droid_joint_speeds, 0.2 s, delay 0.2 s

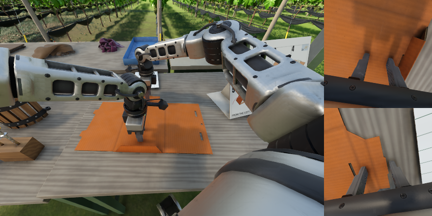R joints 98 31 -119 61 -68 74 -31, 561 -253 16, -4 3 -100, 82 -57 -5, 48. L joints 107 -14 -119 79 -65 63 -41, 373 -122 15, 0 1 -100, -82 57 0, 38. Torso joints 303. Base. Head -33 44. Camera 108 -45 400, 61 -39 -69, -54 -84 0

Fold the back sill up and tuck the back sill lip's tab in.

[0.02, 0.03, -0.01, 0.10, -0.02, -0.03, 0.07, 0.57, -0.03, -0.01, 0.01, -0.04, 0.01, 0.03, -0.03, 0.63, -0.002, 0.000, 0.000, 0.00, 0.00, 0.00]
